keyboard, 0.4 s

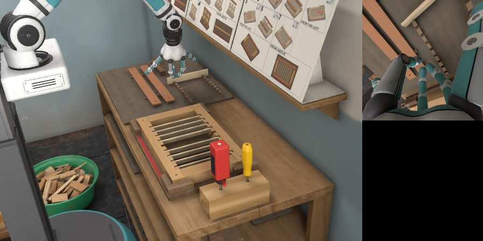R -88 766 1718, -5 98 19, 35 19 -92, 14, tips 0 -15 146, 112 -37 129, 9 12 147, -9 12 147, -111 -36 131. Base. Camera 882, -4 50 86, 100 8 0

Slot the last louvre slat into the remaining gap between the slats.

> d1 f18 w97 k5 l2 x1
